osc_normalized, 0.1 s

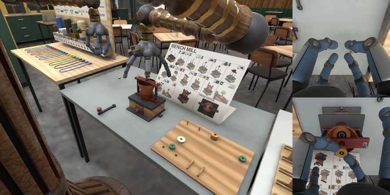R 521 9 999, 1 0 -100, 71 71 1, 21, tips 0 -20 162, 115 0 177, 0 21 162, -116 0 177. L 501 391 1049, 0 0 -100, -71 71 0, 31, tips 0 25 179, 25 0 179, 0 -25 179, -25 0 178. Base. Camera -72 -517 1343, 64 57 -52, 67 -74 0

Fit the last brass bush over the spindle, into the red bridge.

[0.001, 0.000, -0.024, 0.000, 0.000, 0.000, 0.93, 0.000, 0.000, 0.000, 0.000, 0.000, 0.000, 0.000, 0.000, 0.000, 0.000, 0.000, 0.000, 0.000, 0.000, 0.000, 0.000, 0.000, 0.000, 0.69, 0.000, 0.000, 0.000, 0.000, 0.000, 0.000, 0.000, 0.000, 0.000, 0.000, 0.000, 0.000, 0.000, 0.000, 0.000]
